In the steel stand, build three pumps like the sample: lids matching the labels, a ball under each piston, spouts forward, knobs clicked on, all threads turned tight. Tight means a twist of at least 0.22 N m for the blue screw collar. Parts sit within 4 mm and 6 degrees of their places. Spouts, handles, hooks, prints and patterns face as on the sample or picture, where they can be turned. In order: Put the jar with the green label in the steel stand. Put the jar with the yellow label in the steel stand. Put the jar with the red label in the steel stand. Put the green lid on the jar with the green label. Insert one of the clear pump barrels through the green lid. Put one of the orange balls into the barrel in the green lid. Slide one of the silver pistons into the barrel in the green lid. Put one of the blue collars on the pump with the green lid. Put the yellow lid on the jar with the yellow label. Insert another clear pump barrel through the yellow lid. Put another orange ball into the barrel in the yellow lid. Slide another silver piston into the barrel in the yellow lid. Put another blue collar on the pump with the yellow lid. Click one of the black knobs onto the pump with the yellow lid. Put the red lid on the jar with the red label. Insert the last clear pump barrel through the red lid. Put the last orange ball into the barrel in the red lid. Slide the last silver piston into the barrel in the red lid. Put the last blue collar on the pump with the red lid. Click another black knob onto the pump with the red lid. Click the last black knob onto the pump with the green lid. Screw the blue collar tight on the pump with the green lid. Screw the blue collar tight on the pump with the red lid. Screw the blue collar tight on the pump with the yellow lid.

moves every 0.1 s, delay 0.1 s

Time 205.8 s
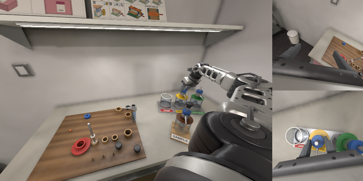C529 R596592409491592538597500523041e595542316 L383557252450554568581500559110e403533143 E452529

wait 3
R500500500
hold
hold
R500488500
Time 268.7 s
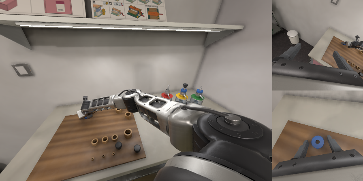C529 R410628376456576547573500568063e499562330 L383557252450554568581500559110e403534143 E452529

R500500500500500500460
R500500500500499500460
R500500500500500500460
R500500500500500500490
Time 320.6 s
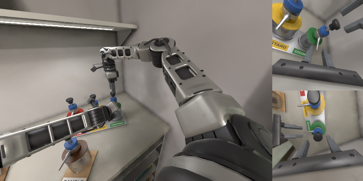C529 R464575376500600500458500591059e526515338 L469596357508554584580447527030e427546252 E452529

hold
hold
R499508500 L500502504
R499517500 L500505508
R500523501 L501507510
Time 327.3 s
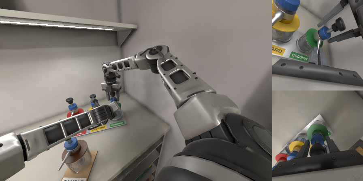C529 R464594376500600500600500496054e523521339 L469600363508554584580447527006e433549255 E452529

R500500500500445501500e501499500
R500500500500446501500
R500500500500446500500
R500500500500446500500e499498499
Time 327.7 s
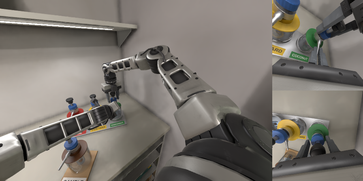C529 R464594376500600500572500570054e524521340 L469600363508554584580447527006e433549255 E452529

R500500500500446500500
R500499500501446500500
R500500500500446500500e501500500
R500500500500446500500
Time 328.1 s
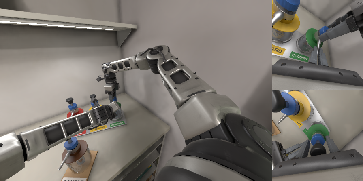C529 R464594376500600500499500600054e524521340 L469600363508554584580447527006e433549255 E452529

R500500500500445500500e499498499
R500501500500445500500
R499500500500446500500
R500500500500446500500e500500500
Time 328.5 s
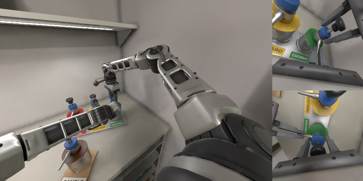C529 R463594376500600500426500567054e524521340 L469600363508554584580447527006e433549255 E452529

R501500501500446500500
R500500500500446500500e499499500
R500501500500446500500
R500500500500445500500
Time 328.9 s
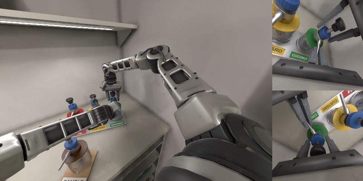C529 R464594376500600500400500493054e524521340 L469600363508554584580447527006e433549255 E452529

R501500500500446499500e499499499
R500500500500458500500
R499499500500479500500
hold
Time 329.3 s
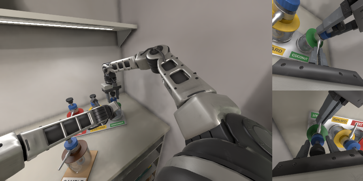C529 R464594376500600500427500432054e524521340 L469600363508554584580447527006e433549255 E452529

hold
R500500500500501500460
R500500500500500500460
R500500500500500500460
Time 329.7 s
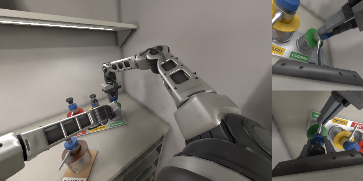C529 R464594376500600500428500431040e524521340 L469600363508554584580447527006e433549255 E452529

hold
R500500500500512500500
R500501500500534500500
R500501500500550500500
R500501500500554500500
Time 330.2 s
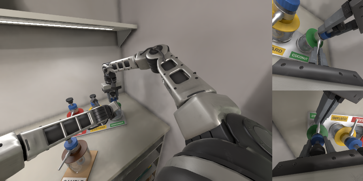C529 R464594376500600500414500449040e523520339 L469600363508554584580447527006e433549255 E452529

R500501500500555500500
R500501500500555500500
R500501500500555500500
R500501500500555500500
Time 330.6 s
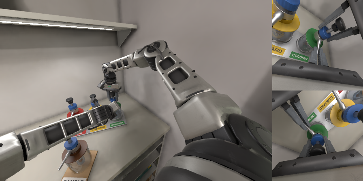C529 R464594376500600500404500529040e521517338 L469600363508554584580447527006e433549255 E452529

R501501500500555500500e498496498
R501501500500555500500e500500500
R500501500500555500500e501502501 L500500500
R500501500500555500500
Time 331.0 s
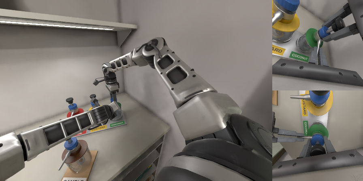C528 R464594376500600500456500590040e520516337 L469600363508554584581447527006e433549255 E452529

R500501500500555500500e500500500
R500501500500555500500
R500501500500555501500e501501501
R500501500500555500500e502502501
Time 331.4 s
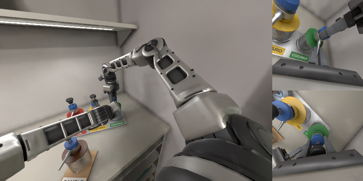C529 R464594376500600500536500593040e519516337 L469600363508554584580447527006e433549255 E452529

R500501500500555500500e501502501
R500501500500555500500
R500501499500555500500e501499499
R500501499500555500500e502501501
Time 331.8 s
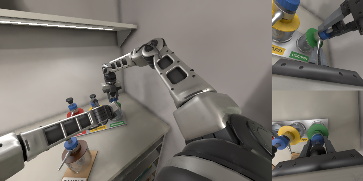C529 R464594376500600500593500537040e519516337 L469600363508554584580447527006e433549255 E452529

R500501499500554500500e502501501
R500501499500554500500e501500500
R500501499500555500500e500500500
R500501500500555500500e500500500
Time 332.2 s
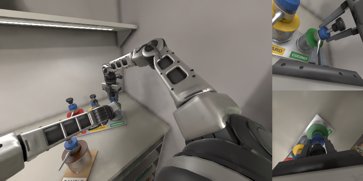C529 R464594376500600500591500458040e520516337 L469600363508554584580447527006e433549255 E452529

R499501500500555500500e500501500
R499501500500555500500e500500499
R500501500500555500500e500500500
R500501500500555500500e501500500
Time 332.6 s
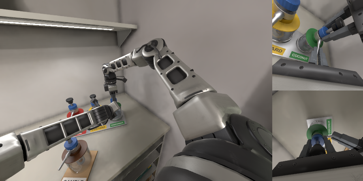C528 R464594376500600500531500405040e520516337 L469600363508554584580447527006e433549255 E452529

R500501500500543500500
R499501500500521500500
hold
hold
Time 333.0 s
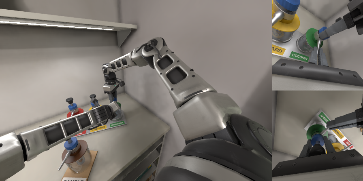C528 R464594376500600500472500404040e519516337 L469600363508554584580447527006e433549255 E452529

R500501500500500500513
hold
hold
hold
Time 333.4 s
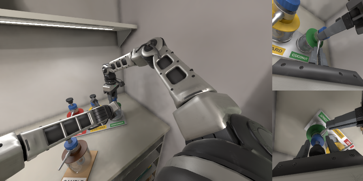C529 R464595376500600500471500404053e519516337 L469600363507554584580447527006e433549255 E452529

R500499500500496500500
R500499500500477500500e505505503
R500500501500456500500
R500500501500447501500
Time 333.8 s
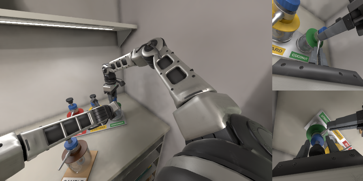C529 R464594376500600500485500401053e520516337 L469600363508554584580447527006e433549255 E452529

R500500500500445500500
R500500499500445500500
R500500500500445500500e505507503
R500500500500445500500
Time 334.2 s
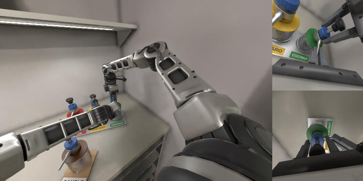C529 R464594376500600500562500421053e522519338 L469600363508554584580447527006e433549255 E452529

R500500500500445500500
R500500500500445501500
R500501500500445500500
R500500500500445500500e500500500
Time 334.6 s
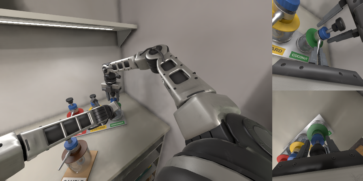C529 R464594376500600500600500492053e523521339 L469600363508554584580447527006e433549255 E452529

R500500500500445500500
R500500500500445500500e499498499
R500500500500445500500
R499499500500445501500
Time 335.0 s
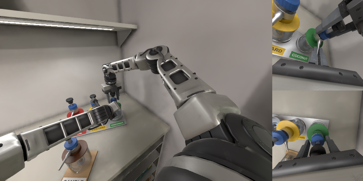C529 R464595376500600500574500568053e523521340 L469600363508554584580447527006e433549255 E452529

R501500500500445500500e501500500
R501500500500445500500
R499500500500445500500e499500500
R500501500500445500500
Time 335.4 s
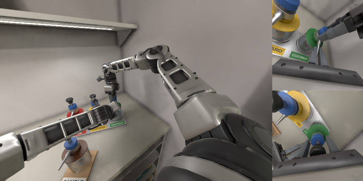C529 R464594376500600500500500600053e524521340 L469600363508554584580447527006e433549255 E452529

R500500500500449500500e499498499
R500500500500468500500
hold
R500500500500498500500
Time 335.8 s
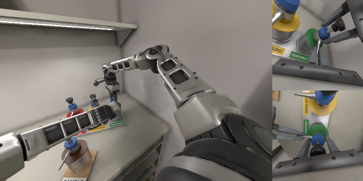C529 R464594376500600500437500578053e523521339 L469600363508554584580447527006e433549255 E452529

R501500500500500500460
R500500500500500500460
R500500500500500500460
R500500500500500500490
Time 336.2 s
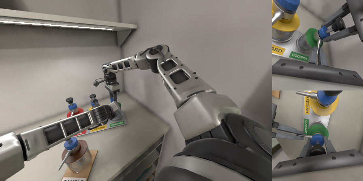C529 R464594376500600500436500577041e523521339 L469600363508554584580447527006e433549255 E452529

R500500500500504500490
R500500500500523500490
R500501500500543500500
R500501500500552500500
